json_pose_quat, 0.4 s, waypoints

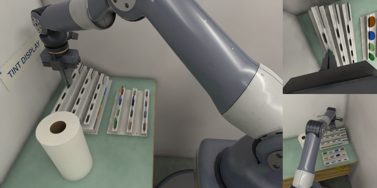R 600 -320 108, 0 1 -100, -100 1 0, 2. Base. Camera 317 182 563, 2 -71 -71, -100 -6 3
{"arm": {"position": [0.600, -0.320, 0.108], "rotation": [0.001, -0.703, 0.711, 0.004], "gripper": 0.002}, "base": [0.000, 0.000, 0.000]}

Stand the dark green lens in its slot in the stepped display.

{"arm": {"position": [0.600, -0.320, 0.103], "gripper": 0.000}}
